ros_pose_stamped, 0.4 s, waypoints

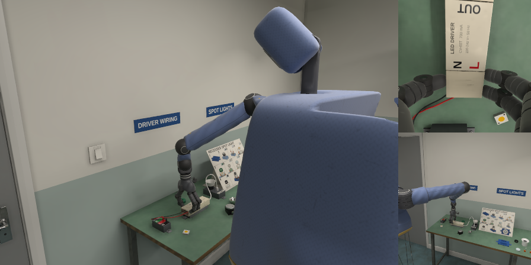R 811 -152 846, -5 -1 -100, -98 -18 5, 55, tips 0 -39 166, 15 38 167, -15 38 167. Base. Camera -299 621 1584, 77 -60 -22, -62 -79 -2
pose: {position: {x: 0.8109, y: -0.1520, z: 0.8463}, orientation: {x: 0.766, y: -0.642, z: -0.013, w: 0.020}}
gripper: {position: 0.0548}
thumb: {thumb_x: 0.0000, thumb_y: -0.0390, thumb_z: 0.1664}
index: {index_x: 0.0152, index_y: 0.0381, index_z: 0.1670}
middle: {middle_x: -0.0152, middle_y: 0.0383, middle_z: 0.1671}
base: {forward: 0.0000, left: 0.0000, turn_left: 0.000}

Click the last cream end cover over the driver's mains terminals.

pose: {position: {x: 0.8110, y: -0.1517, z: 0.8486}, orientation: {x: 0.766, y: -0.642, z: -0.012, w: 0.018}}
gripper: {position: 0.0576}
thumb: {thumb_x: 0.0000, thumb_y: -0.0406, thumb_z: 0.1686}
index: {index_x: 0.0152, index_y: 0.0401, index_z: 0.1699}
middle: {middle_x: -0.0152, middle_y: 0.0404, middle_z: 0.1700}
base: {forward: 0.0000, left: -0.0001, turn_left: 0.000}
